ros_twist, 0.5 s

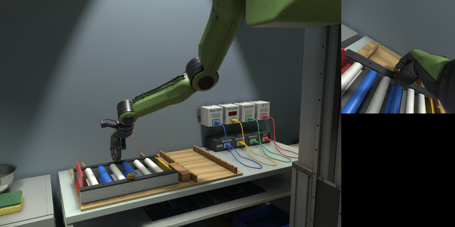R 382 -572 77, 5 0 -100, 12 -99 0, 14, tips 13 34 123, 24 62 125, 5 65 125, -11 43 56. Base. Camera 439 504 437, -24 -95 -18, -97 25 -3

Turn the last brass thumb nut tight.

twist: {linear: {x: 0.006, y: 0.001, z: 0.002}, angular: {x: 0.00, y: -0.01, z: 0.03}}
gripper: {position: 0.000}
thumb: {thumb_x: 0.000, thumb_y: 0.000, thumb_z: 0.000}
index: {index_x: 0.000, index_y: 0.000, index_z: 0.000}
middle: {middle_x: 0.001, middle_y: 0.002, middle_z: 0.002}
ring: {ring_x: 0.000, ring_y: 0.000, ring_z: 0.000}
cmd_vel: {linear: {x: 0.000, y: 0.000}, angular: {z: 0.000}}
